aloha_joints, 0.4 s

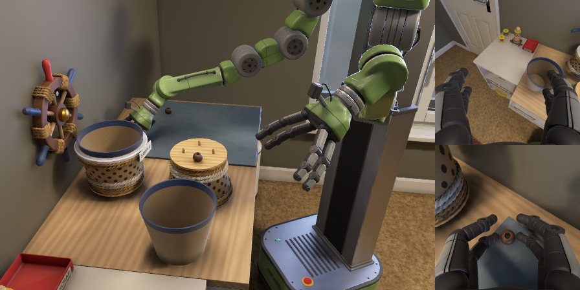R joints 10 21 36 23 37 -44 66, 773 -255 843, 72 14 -68, 19 -98 0, 31, tips 18 -24 146, 18 23 145, -18 23 146, -18 -23 146. L joints 44 -10 87 56 69 -111 96, 560 470 1176, 79 0 -62, 0 -100 0, 126, tips 18 74 147, 18 -74 147, -18 -74 147, -18 74 147. Torso joints 729. Base. Camera 933 1034 1613, -32 -79 -53, -93 37 2
[0.774, -0.167, 1.516, 0.984, 1.209, -1.932, 1.670, 1.00, 0.018, 0.074, 0.147, 0.018, -0.074, 0.147, -0.018, -0.074, 0.147, -0.018, 0.074, 0.147, 0.180, 0.369, 0.635, 0.404, 0.651, -0.770, 1.147, 0.24, 0.018, -0.024, 0.146, 0.018, 0.023, 0.145, -0.018, 0.023, 0.146, -0.018, -0.023, 0.146, 0.729, 0.000, 0.000, 0.000]

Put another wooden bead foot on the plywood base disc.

[0.774, -0.167, 1.516, 0.983, 1.209, -1.932, 1.670, 1.00, 0.018, 0.074, 0.147, 0.018, -0.074, 0.147, -0.018, -0.074, 0.147, -0.018, 0.074, 0.147, 0.181, 0.372, 0.634, 0.402, 0.651, -0.771, 1.148, 0.26, 0.019, -0.023, 0.146, 0.018, 0.024, 0.146, -0.018, 0.023, 0.147, -0.018, -0.023, 0.146, 0.729, 0.000, 0.000, 0.000]
